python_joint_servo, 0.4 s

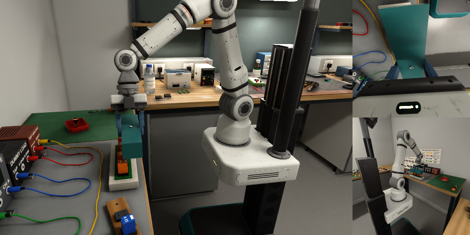R joints -14 13 112 23 54 88, 497 183 133, -1 33 -95, -100 -4 0, 58. Torso joints 425. Base. Camera 478 882 481, -17 -90 -39, -98 17 2
arm.servo_j([-0.246, 0.227, 1.950, 0.407, 0.935, 1.535])
arm.gripper.move(0.058)
torso.move(0.425)
base.move(0.000, 0.000, 0.000)

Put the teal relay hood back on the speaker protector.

arm.servo_j([-0.252, 0.339, 1.883, 0.422, 0.891, 1.517])
arm.gripper.move(0.052)
